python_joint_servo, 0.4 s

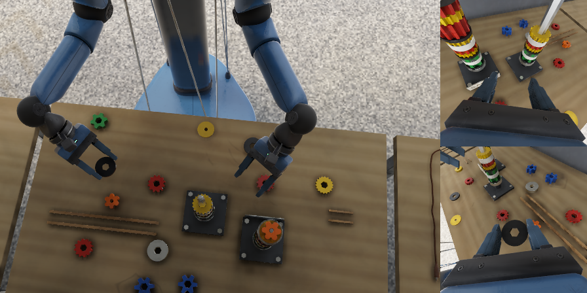R joints 22 -11 109 46 -85 105, 443 -188 140, 44 60 -67, 81 -59 0, 54. L joints 19 -7 103 44 -75 113, 494 201 132, 53 -52 -66, -70 -71 0, 66. Torso joints 783. Base. Camera 733 128 1220, -30 0 -95, 2 100 -1
right.servo_j([0.379, -0.195, 1.903, 0.803, -1.481, 1.840])
right.gripper.move(0.054)
left.servo_j([0.333, -0.124, 1.805, 0.767, -1.310, 1.967])
left.gripper.move(0.066)
torso.move(0.783)
base.move(0.000, 0.000, 0.000)

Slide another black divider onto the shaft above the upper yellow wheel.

right.servo_j([0.121, -0.131, 2.011, 0.732, -1.453, 2.110])
right.gripper.move(0.044)
left.servo_j([0.477, -0.162, 1.675, 0.799, -1.204, 1.834])
